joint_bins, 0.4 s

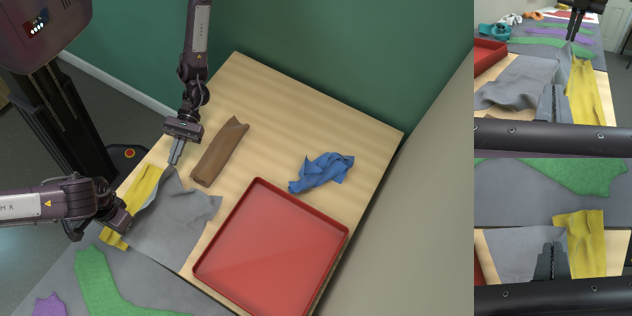R joints 43 55 -80 105 -58 -37 34, 385 -218 892, 14 0 -99, -99 -5 -14, 2. L joints 46 39 -124 78 36 28 -126, 372 25 887, 24 -94 -25, -97 -24 -1, 2. Torso joints 907. Base. Camera 817 -381 1957, -24 42 -88, 85 53 2

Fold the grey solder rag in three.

128 127 128 127 127 130 128 0 127 129 129 131 127 124 131 0 128 128 128 128
